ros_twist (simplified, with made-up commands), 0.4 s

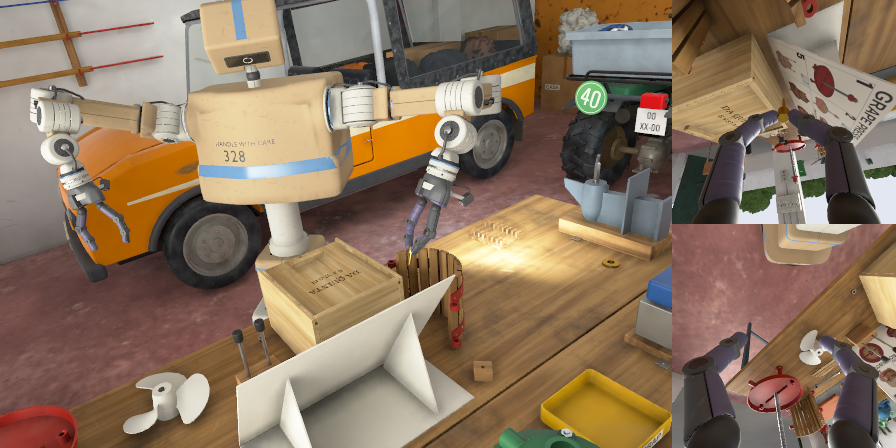R 374 -299 291, 6 21 -98, 1 98 21, 86, tips 0 -52 146, 0 51 146. L 367 426 266, 34 -39 -86, 86 49 12, 8, tips 0 12 145, 0 -13 146. Base. Camera 1221 531 730, -87 -26 -42, -23 96 -14

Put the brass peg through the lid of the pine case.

right_twist: {linear: {x: 0.000, y: -0.001, z: 0.000}, angular: {x: 0.00, y: 0.00, z: 0.00}}
right_gripper: {position: 0.086}
right_thumb: {thumb_x: 0.000, thumb_y: 0.000, thumb_z: 0.000}
right_index: {index_x: 0.000, index_y: 0.000, index_z: 0.000}
left_twist: {linear: {x: -0.088, y: -0.248, z: 0.043}, angular: {x: 0.03, y: -0.04, z: -0.91}}
left_gripper: {position: 0.000}
left_thumb: {thumb_x: 0.000, thumb_y: 0.000, thumb_z: 0.000}
left_index: {index_x: 0.000, index_y: 0.000, index_z: 0.000}
cmd_vel: {linear: {x: 0.000, y: 0.000}, angular: {z: 0.000}}
